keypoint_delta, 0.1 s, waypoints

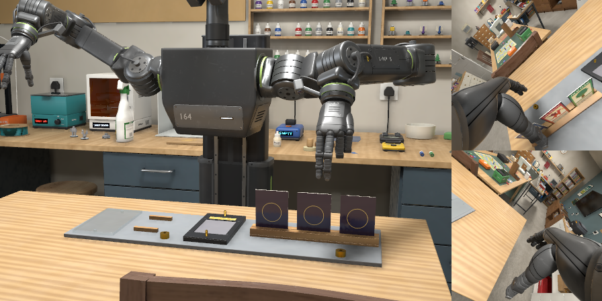R -502 71 1345, 0 100 0, -34 0 -94, 81, tips 13 -10 103, 18 89 104, 3 90 105, -11 90 102, -24 88 86. L 183 199 994, 2 100 9, 26 -9 96, 81, tips 13 11 103, 20 -89 104, 5 -90 105, -8 -34 55, -18 -33 50. Base. Camera 354, 0 17 99, 100 0 0

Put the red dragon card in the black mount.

R501500500499500501499499501 L500530500495502481505498519t500486501i500516501m500514500r500500500l500500500 B500500500
